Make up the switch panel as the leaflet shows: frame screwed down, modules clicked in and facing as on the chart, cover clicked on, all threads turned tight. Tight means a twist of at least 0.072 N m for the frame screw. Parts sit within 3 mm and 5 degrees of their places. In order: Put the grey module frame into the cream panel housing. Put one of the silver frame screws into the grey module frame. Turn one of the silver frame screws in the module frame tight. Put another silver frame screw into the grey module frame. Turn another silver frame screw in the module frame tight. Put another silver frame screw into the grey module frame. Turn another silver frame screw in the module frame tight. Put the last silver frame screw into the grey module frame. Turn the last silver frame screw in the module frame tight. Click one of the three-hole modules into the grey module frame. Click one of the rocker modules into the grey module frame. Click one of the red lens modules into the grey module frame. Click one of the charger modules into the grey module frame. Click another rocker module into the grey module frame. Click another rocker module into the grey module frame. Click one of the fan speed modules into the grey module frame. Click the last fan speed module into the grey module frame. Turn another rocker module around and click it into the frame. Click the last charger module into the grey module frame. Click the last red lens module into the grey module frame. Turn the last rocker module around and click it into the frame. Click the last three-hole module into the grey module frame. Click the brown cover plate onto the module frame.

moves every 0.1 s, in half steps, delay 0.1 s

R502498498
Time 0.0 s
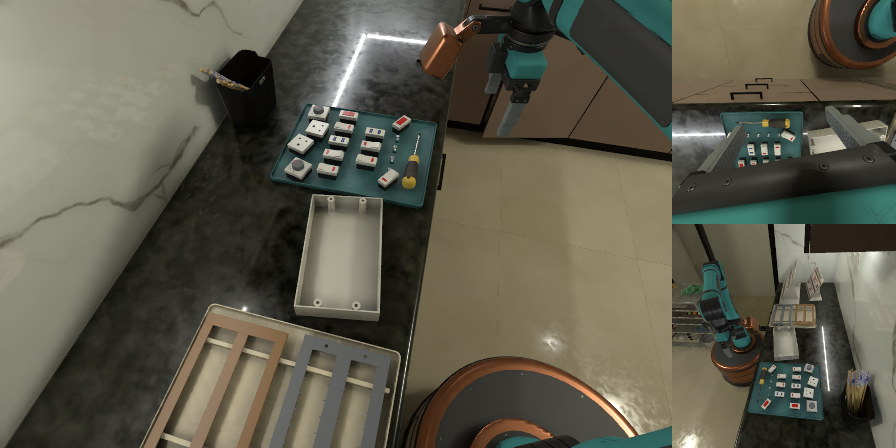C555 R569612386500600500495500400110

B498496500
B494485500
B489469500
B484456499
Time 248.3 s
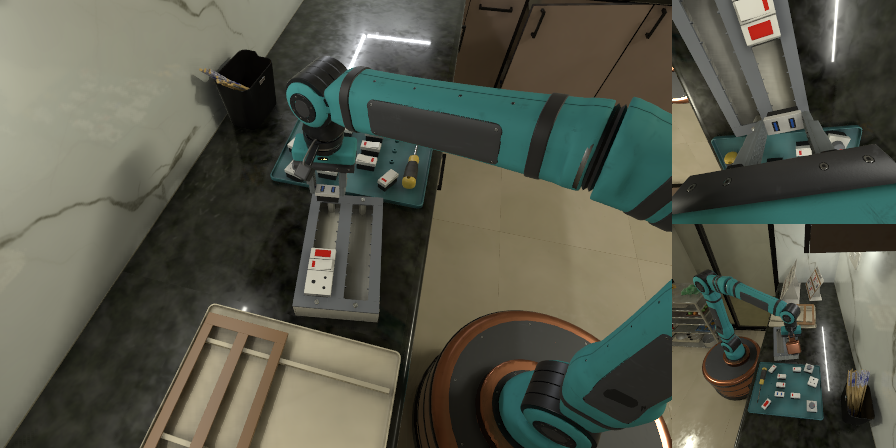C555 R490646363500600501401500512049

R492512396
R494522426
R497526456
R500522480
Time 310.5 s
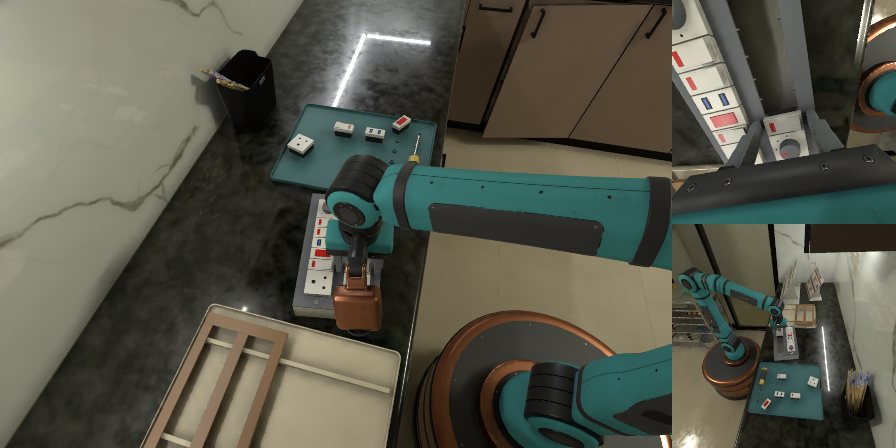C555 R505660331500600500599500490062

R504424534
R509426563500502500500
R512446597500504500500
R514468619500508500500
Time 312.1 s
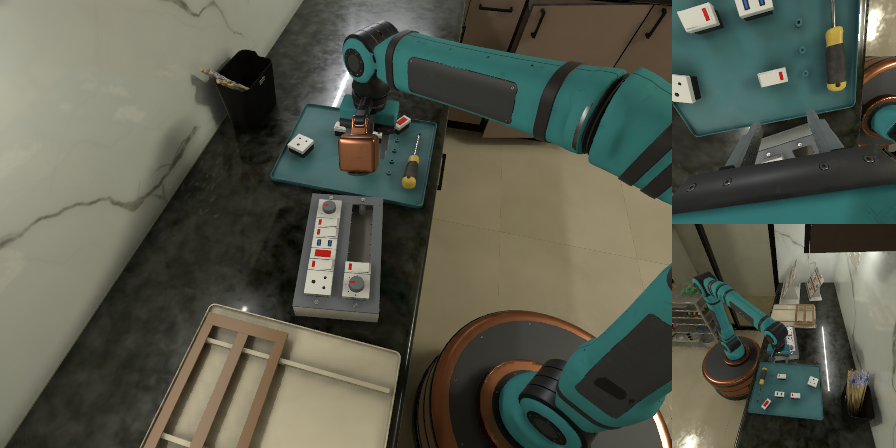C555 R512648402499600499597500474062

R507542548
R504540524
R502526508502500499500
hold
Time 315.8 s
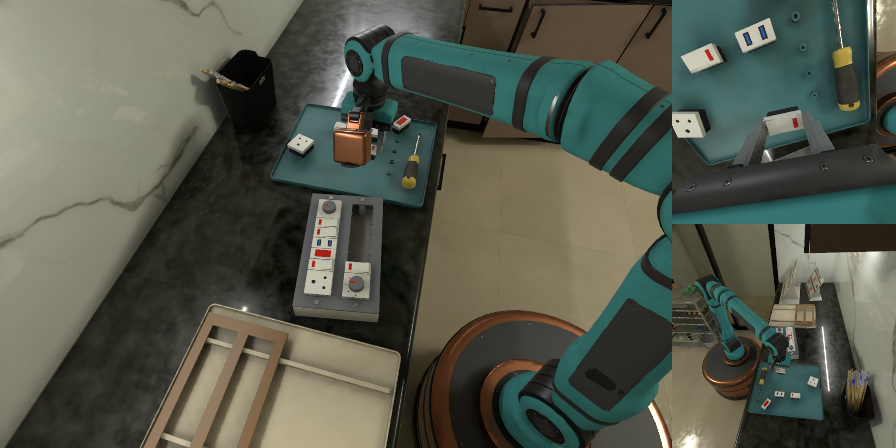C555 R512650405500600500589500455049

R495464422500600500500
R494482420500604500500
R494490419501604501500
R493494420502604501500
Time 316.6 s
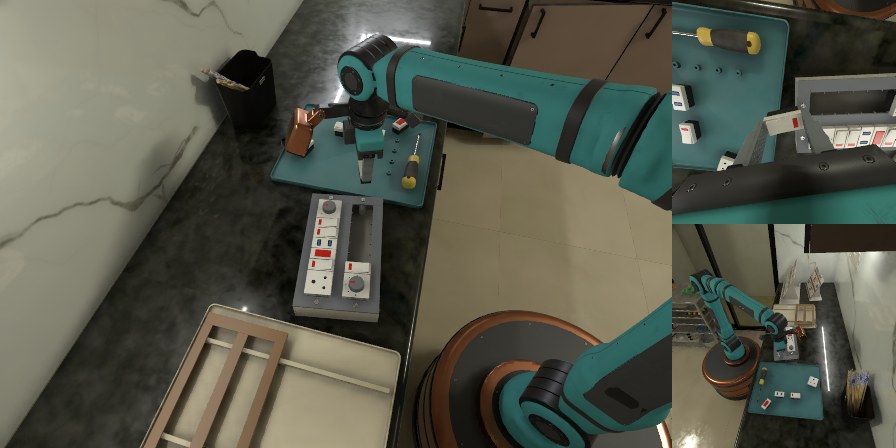C555 R509646380500600500494500400049

R495496420500606500500
R493496418500606500500
R494496419500604500500
R494498419500604500500
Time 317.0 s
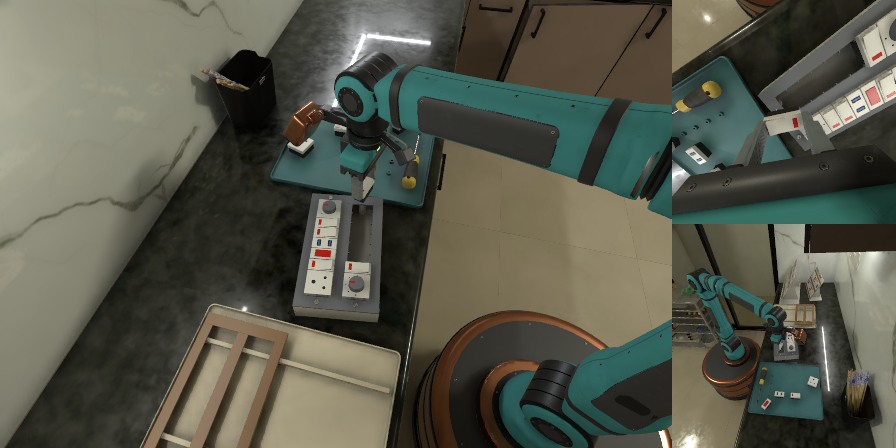C555 R508646367500600500439500421049

R493498419500604500500
R495498419500604500500
R493498414500604500500
R493500409500600500500
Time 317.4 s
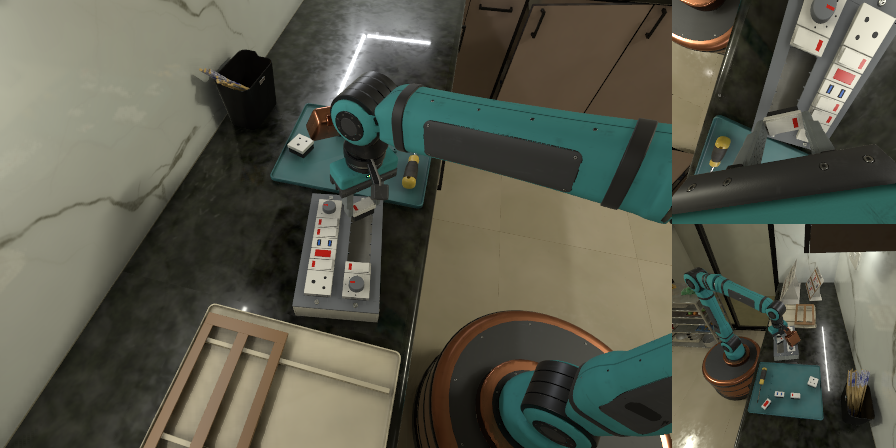C555 R507646354500600500405500468049

R492504404500584500500
R493512407500562500500
R494522430500536500500
R497528454
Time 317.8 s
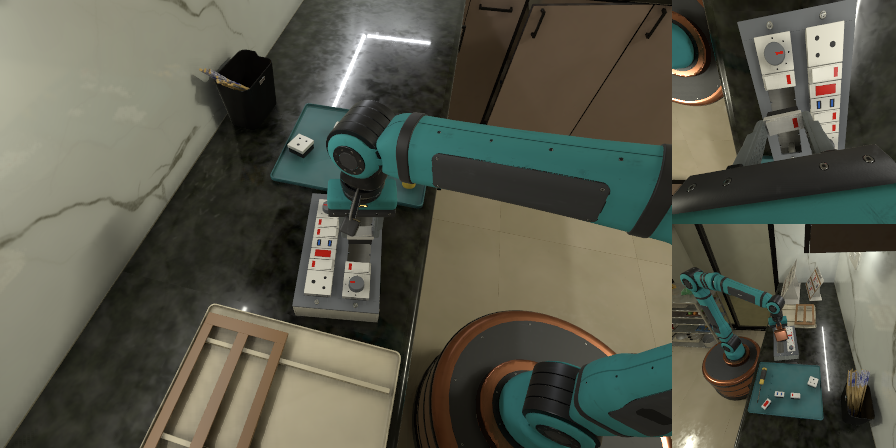C555 R505648340500600501400500508049

R500522478
hold
hold
hold
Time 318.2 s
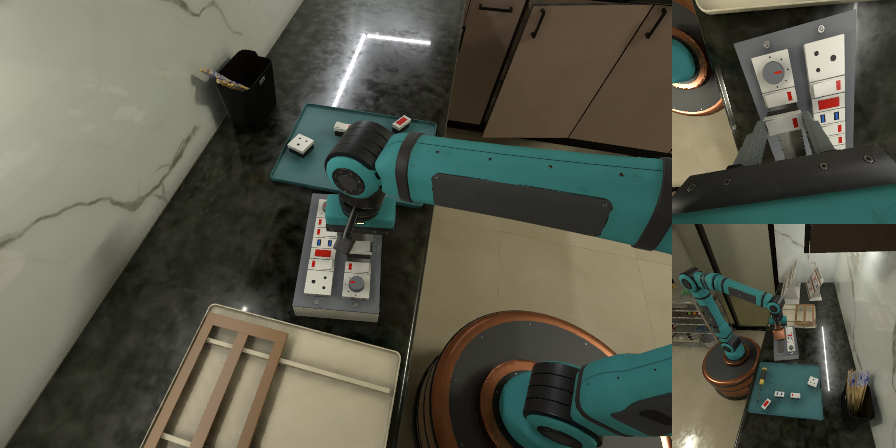C555 R505651337500600500400500510049

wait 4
R502502500500502500500
R502506500
R502510500
R502512498
R502512498
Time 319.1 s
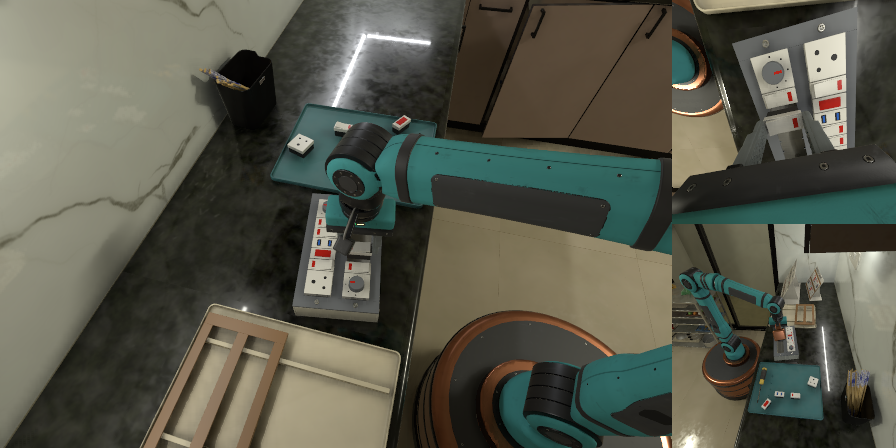C555 R505652337500600500401500511049

R502512498
R502512500
R502514500
R502514500
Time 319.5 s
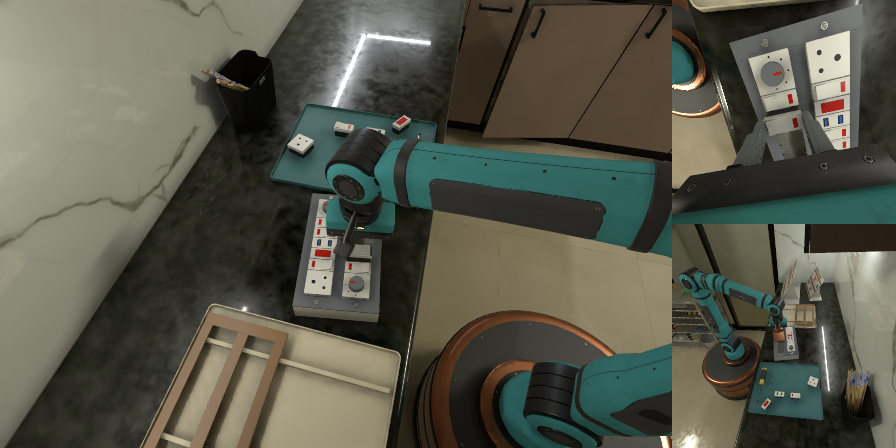C555 R505655337500600500401500511049

R502514498
R502512498
R502512498
R502514498
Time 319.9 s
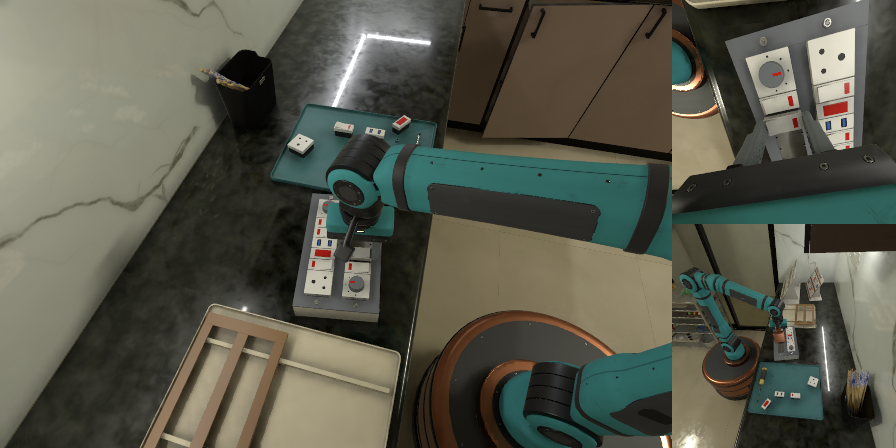C555 R505657337500600500401500511049

R502516498
R502518498
R502516498
R502516498
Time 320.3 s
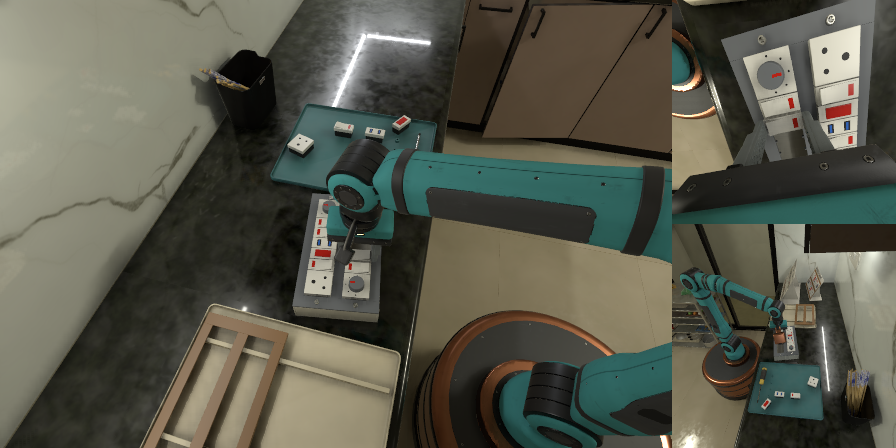C555 R505659337500600500401500511049

R502520498
R502524498
R502522498
R502524498
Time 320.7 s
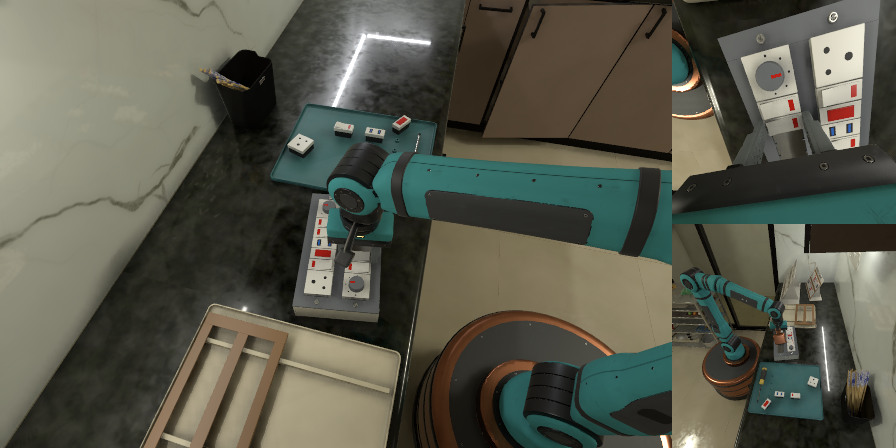C555 R505660337500600500401500511049

R502498500500500500500
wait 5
R502498498500500500513
hold
hold
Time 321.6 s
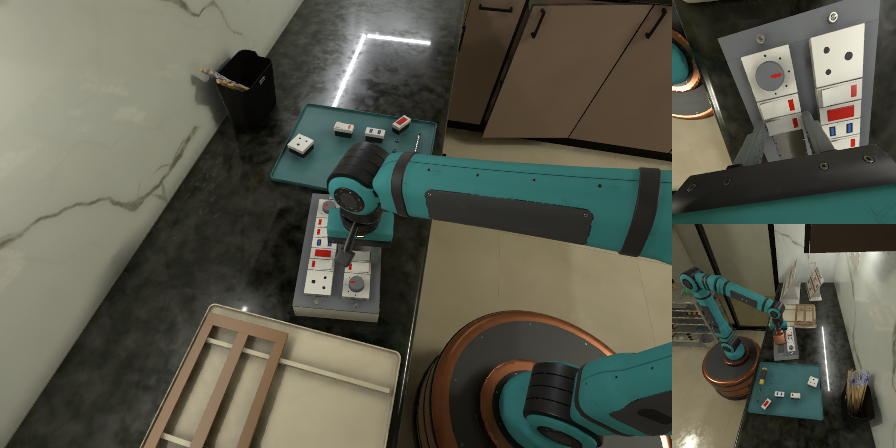C555 R505660337500600500401500511062

hold
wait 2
R502468502
R503438510
R508420541
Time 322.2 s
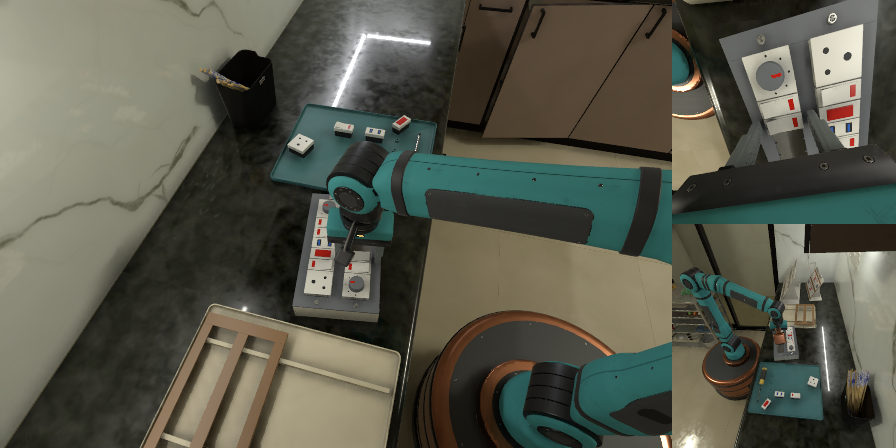C555 R505657338500600500401500511062

R513424583500502500500
R519448625500506500500
R522472650500508500500
R525488664500508500500
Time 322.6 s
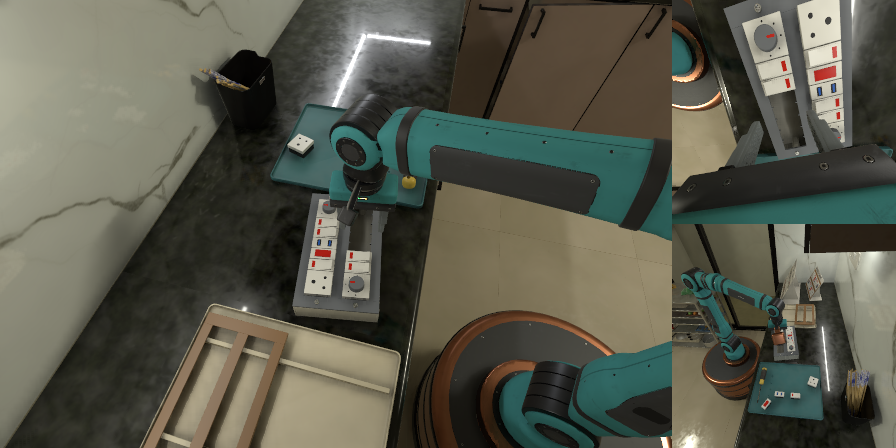C555 R508647354500600500401500513062

R526496670500508500500
R527498672502510500500
R528500672502510500500
R529500672502510500500
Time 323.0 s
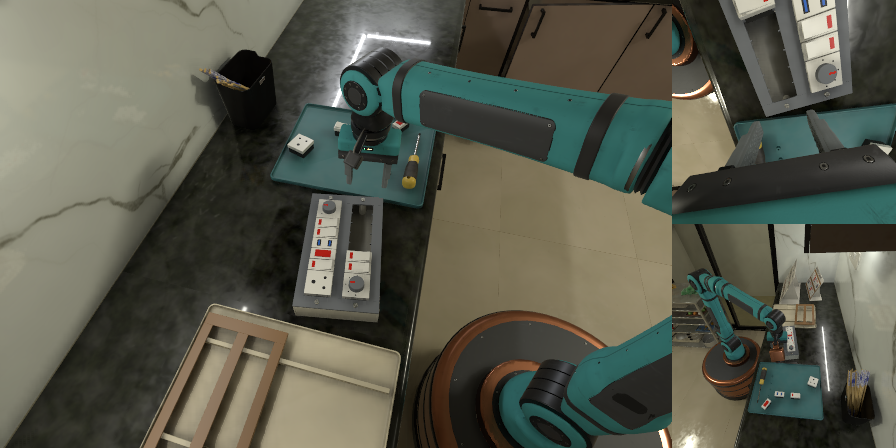C555 R511647382500600499402500518062

R527500672502510500500
R528500672502510500500
R526500668502510500500
R526502660502508500500
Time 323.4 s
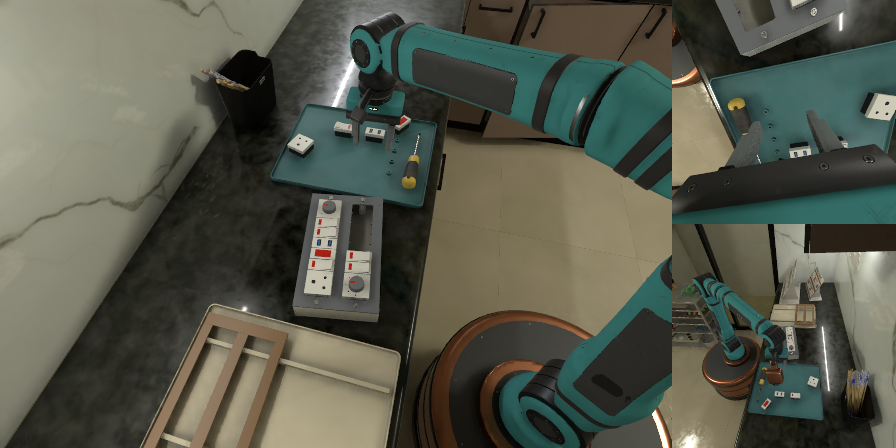C555 R516647409500600499403500523062

R523508647502506500500
R520522621
R514536593
R510546560502502499500
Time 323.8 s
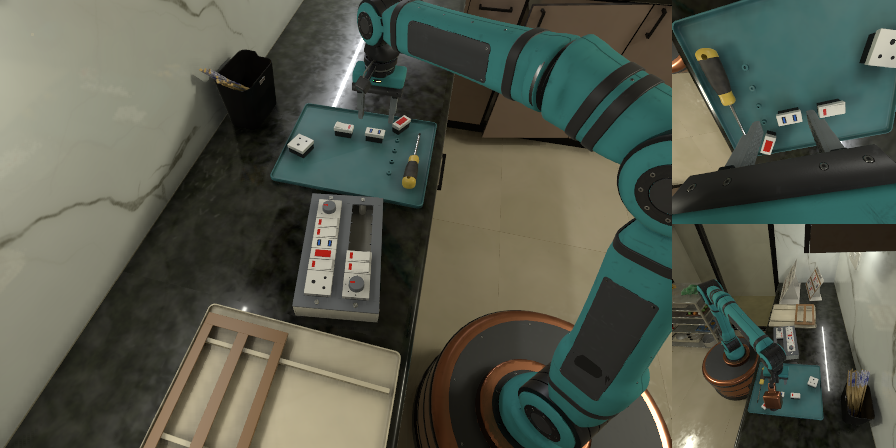C555 R519650431500600499403500526062

R506544529
R503530512
hold
hold
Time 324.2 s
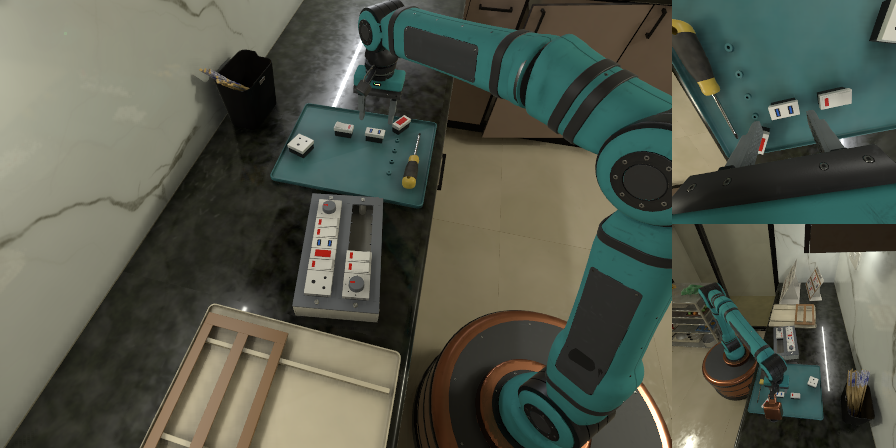C555 R519656435500600500404500527062

hold
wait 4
R501512498
R501528498
R501542498
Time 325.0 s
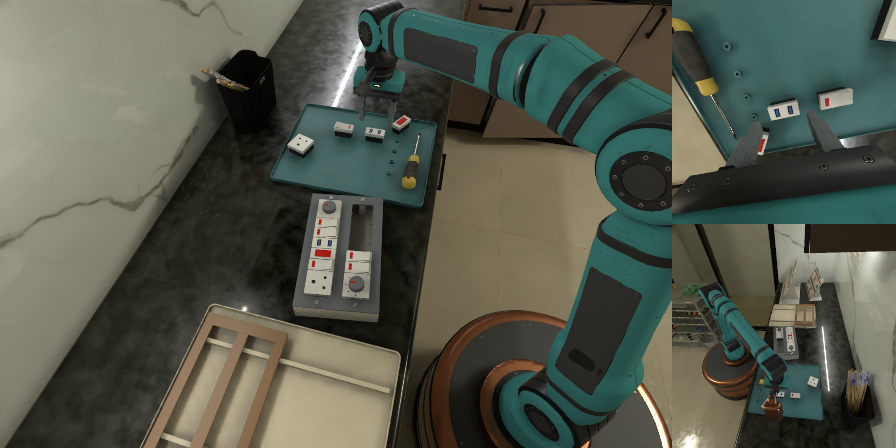C555 R519657435500600500404500527062

R501546498
R501542498
R501534498
R502520499
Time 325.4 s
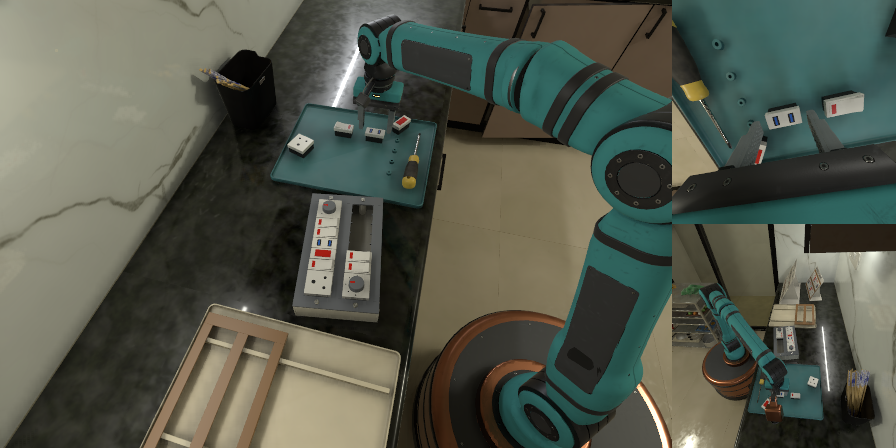C555 R519665435500600500404500527062

hold
hold
R501498498500500500460
R501496498500500500460
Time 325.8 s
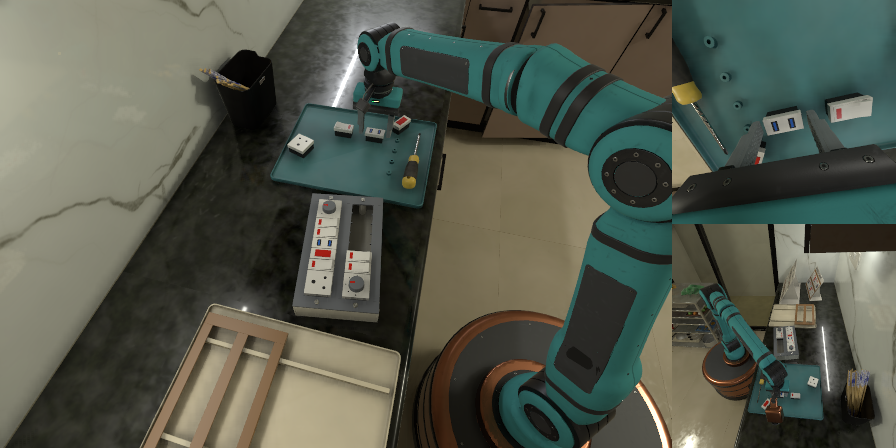C555 R519667435500600500404500527062

R501496498500500500460
R501496498500500500490
R501496498500500500490
R501496498500500500490
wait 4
R502468499
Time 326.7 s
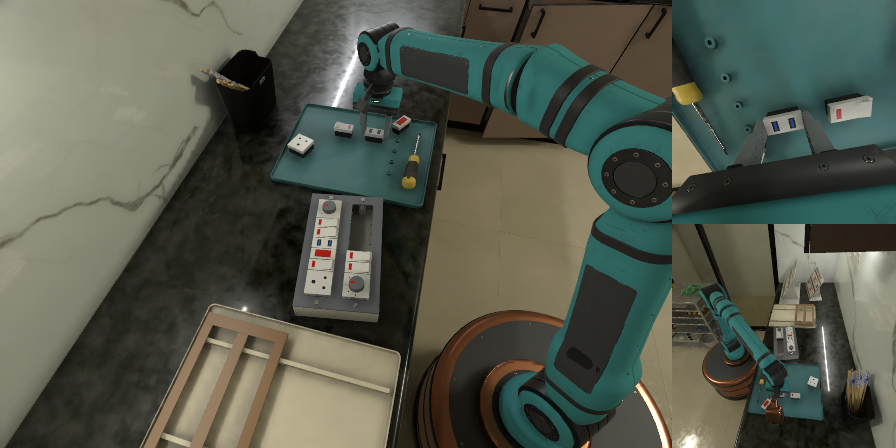C555 R519667435500600500404500527049

R503436495
R500400479
R495386454500498500500
R489402414500496500500
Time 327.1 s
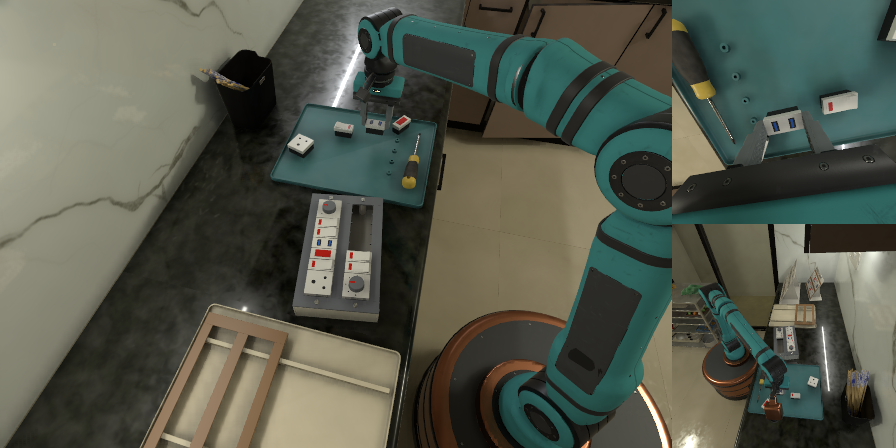C555 R519655432500600500404500526049

R483430376500492500500
R478462349500490500500
R479482336500490500500
R478492332500490500500
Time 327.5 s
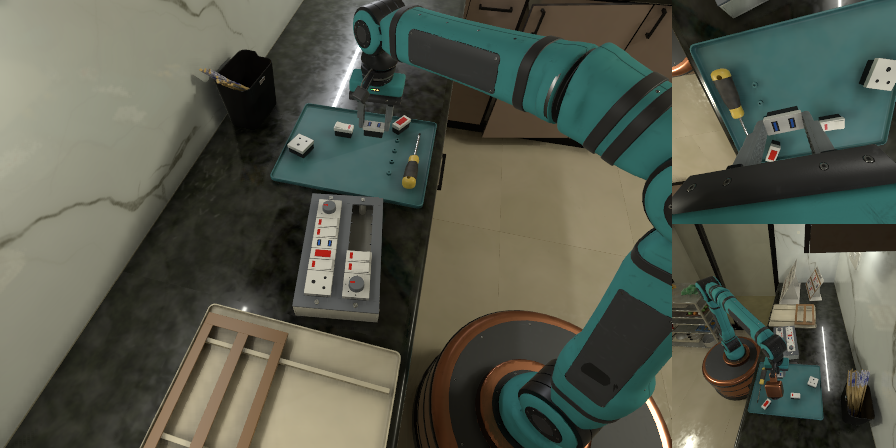C555 R516646411500600501402500522049

R479496331498490500500
R477498331498490500500
R477498329498490500500
R478498331498490502500
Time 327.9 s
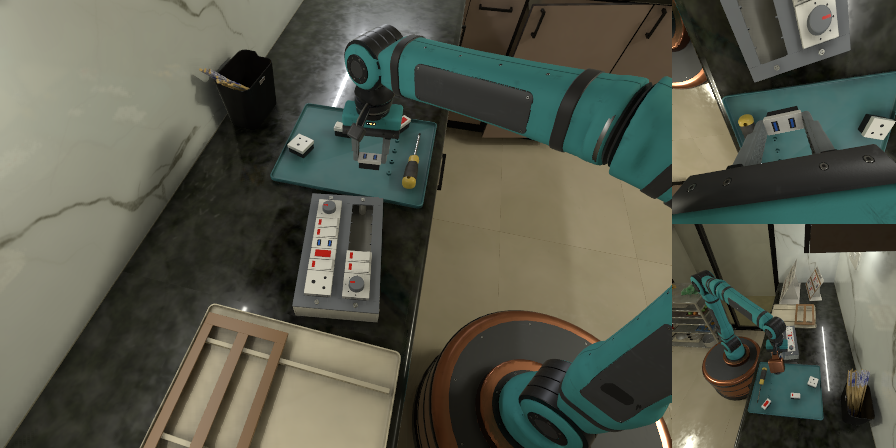C555 R512646384501600501401500516049

R478498331498490502500
R480500341498492502500
R480502353498494500500
R482506375
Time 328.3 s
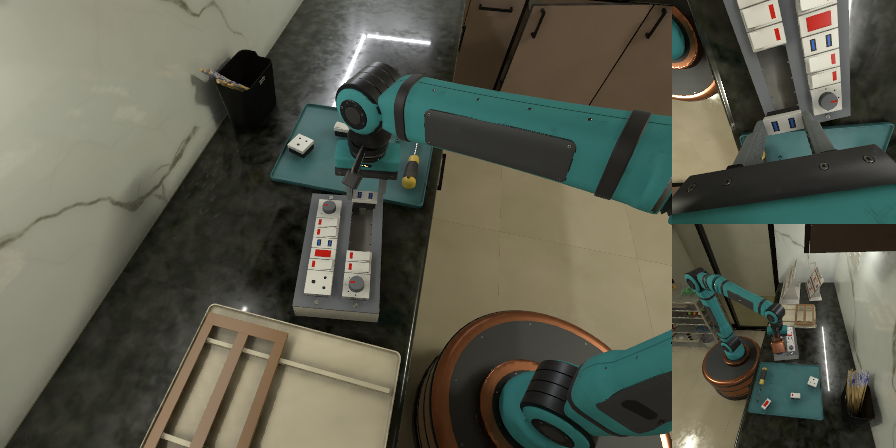C555 R508646358500600501401500512049

R486514397498498500500
R492522428
R495528456
R498522480
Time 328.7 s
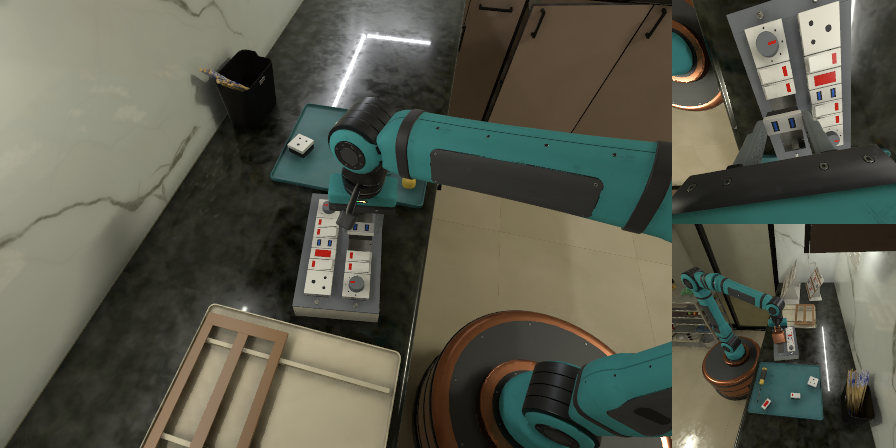C555 R506649344500600500401500511049

hold
hold
R502500498
hold
R502498498
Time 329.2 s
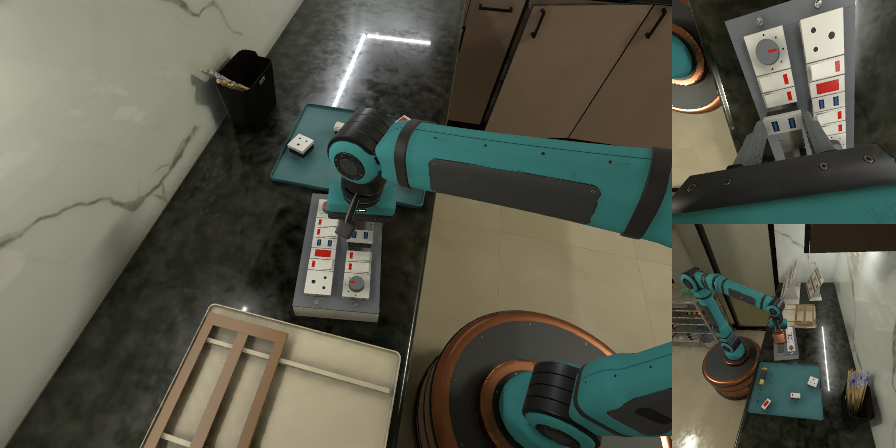C555 R506651344500600500401500511049

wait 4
R502500500
R502506500
R502510498
R502512498
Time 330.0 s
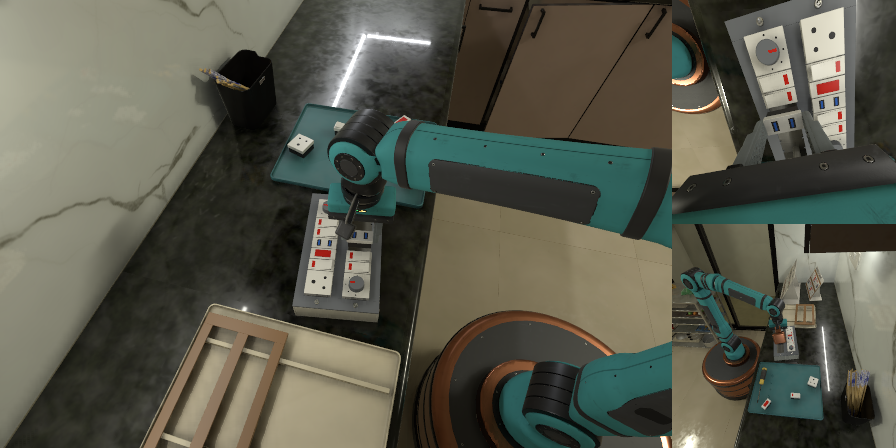C555 R506652344500600500401500511049

R502512498
R502514500
R502514500
R502514500
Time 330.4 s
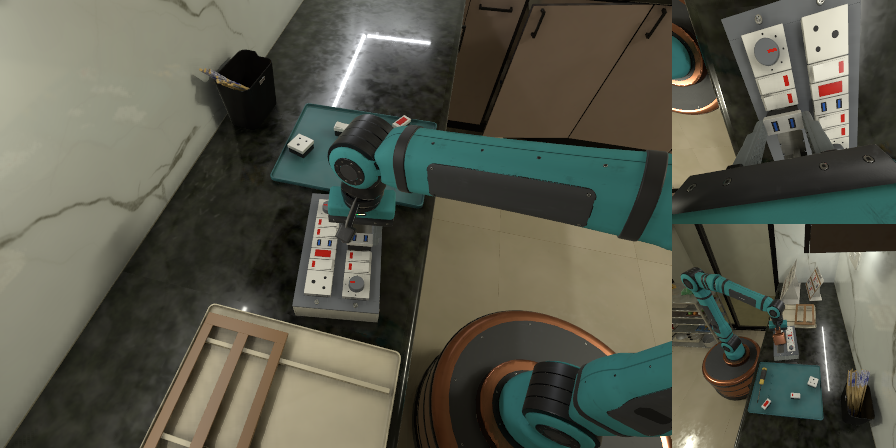C555 R506654344500600500401500511049

R502512498
R502512498
R502512498
R502514500
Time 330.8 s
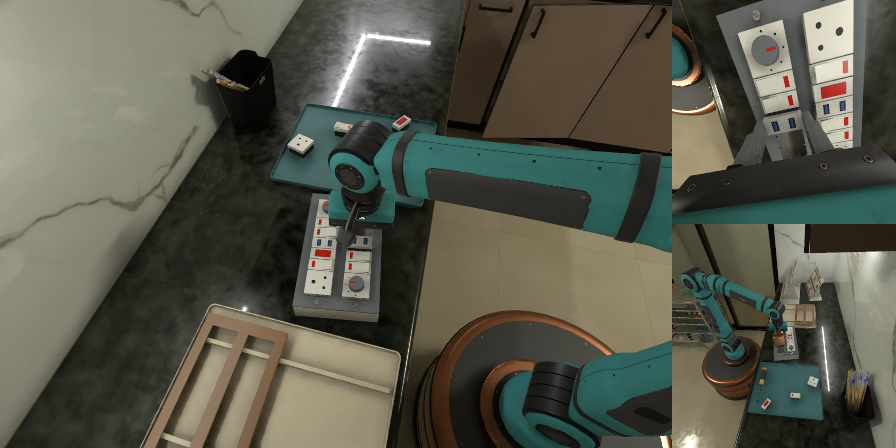C555 R506656344500600500401500511049

R502514498
R502516498
R502518498
R502516498
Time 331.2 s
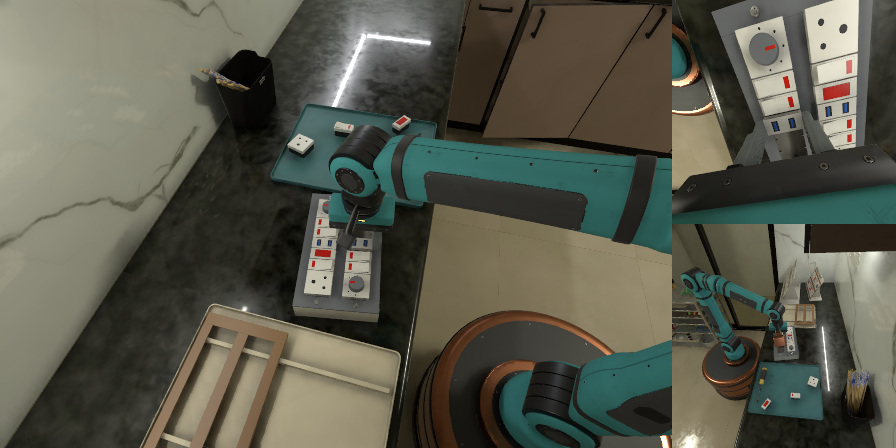C555 R506659344500600500401500511049

R502516498
R502520498
R502524498
R502522498
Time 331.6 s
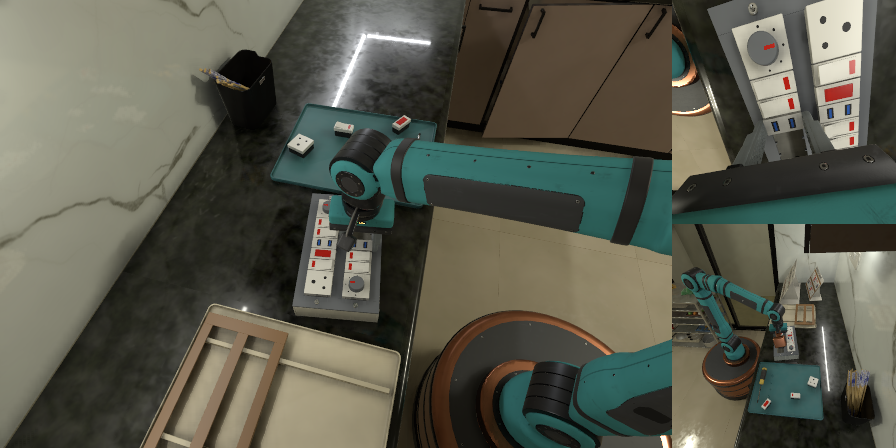C555 R506661344500600500401500511049

R502522498
R502498498500500500500
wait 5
R502498498500500500513
hold
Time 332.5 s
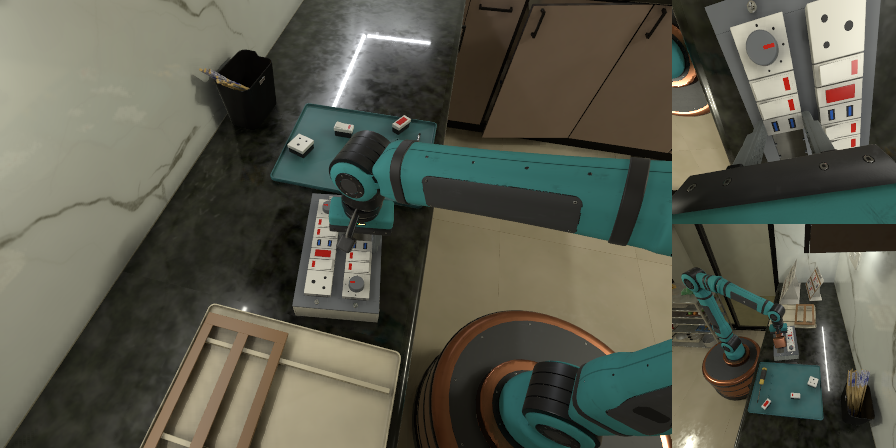C555 R506661344500600500401500511049

hold
hold
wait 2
R502470500
R503442506
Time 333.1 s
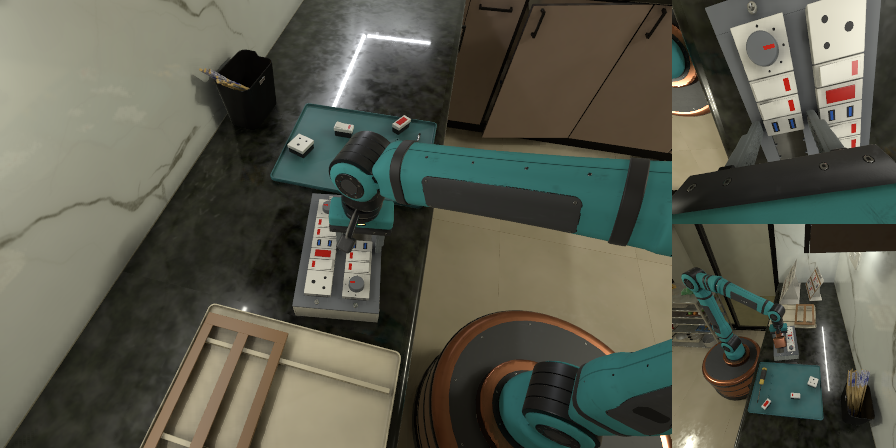C555 R506660344500600500401500511062

R512422535500496500500
R524424570500490500500
R536444611500480500500
R544468637500472500500
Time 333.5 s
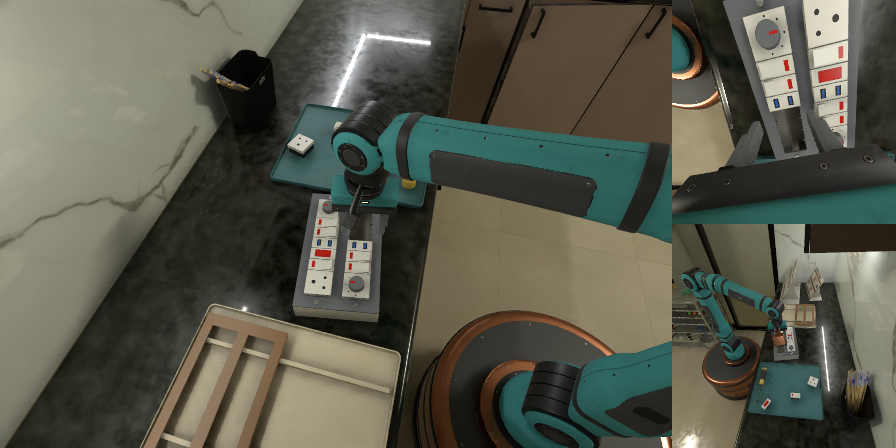C555 R509648352500600500400500506062

R549486651500464500500
R553494655502458500500
R553498658502454500500
R554498657502452498500
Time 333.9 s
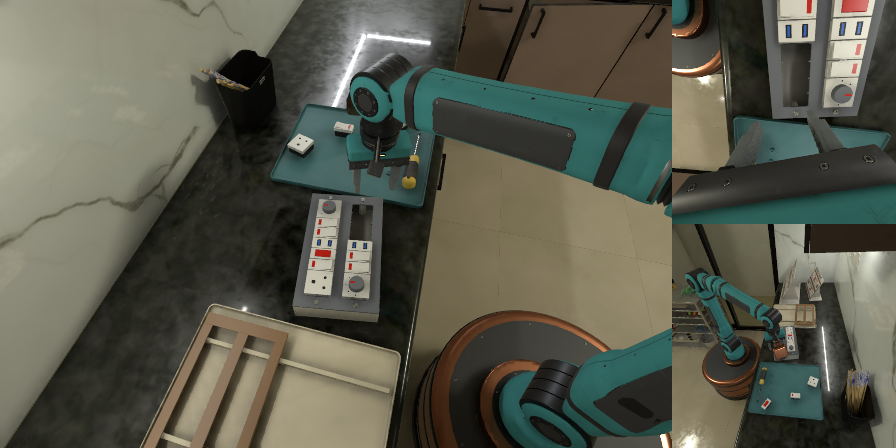C555 R516647377499600499401499484062

R554498658502452498500
R552498658502454498500
R553498656502454501500
R553500656502454501500
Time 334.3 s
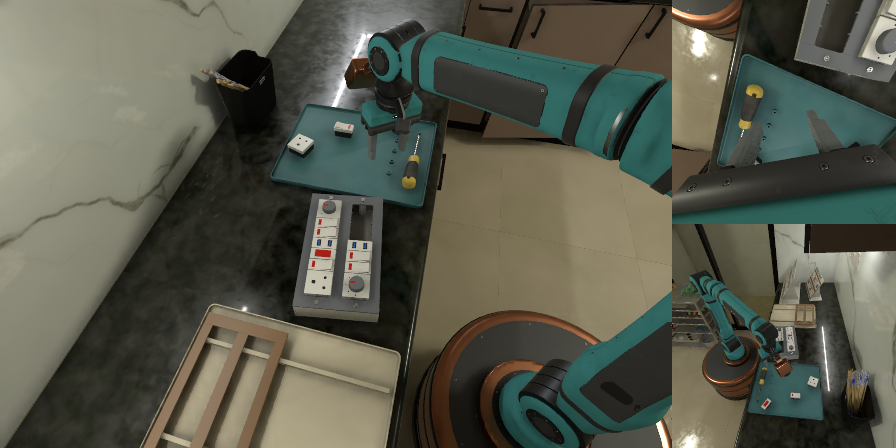C555 R524647403500600500409500459062

R553500655502454501500
R552500654503454499500
R549502645501462498500
R544510632501470498500
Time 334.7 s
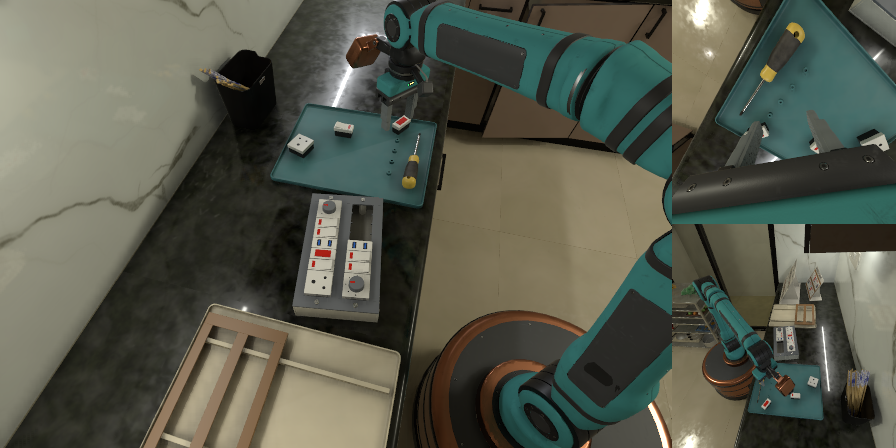C555 R532647428500600500422500437062

R536524606500480500500
R528536580
R518542549
R511540524503498500500
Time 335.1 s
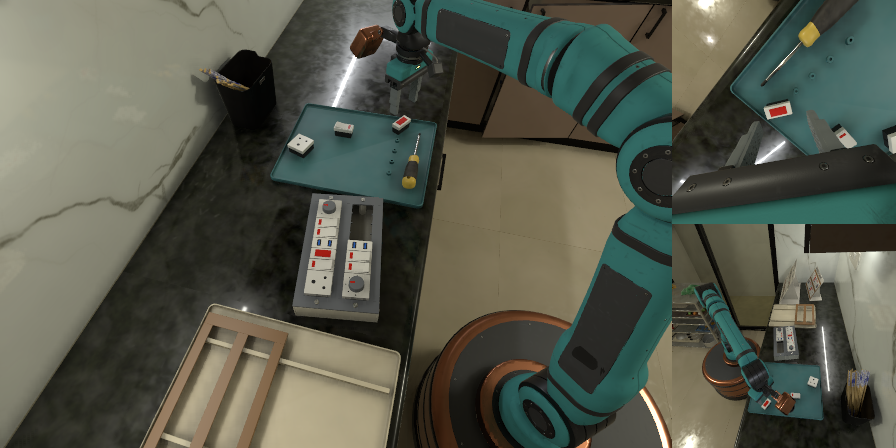C555 R537652443500600499428499431062

R504528507
hold
hold
hold
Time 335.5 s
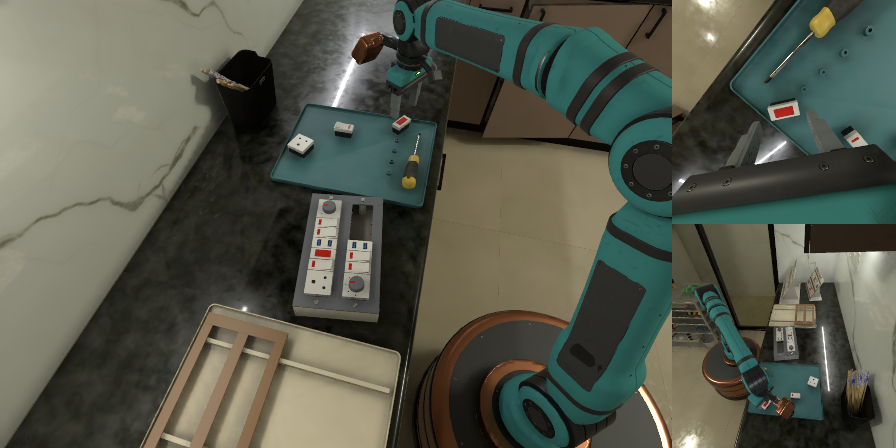C555 R538656444500600500428500431062

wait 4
R501512499
R501526499
R501542499
R501546499
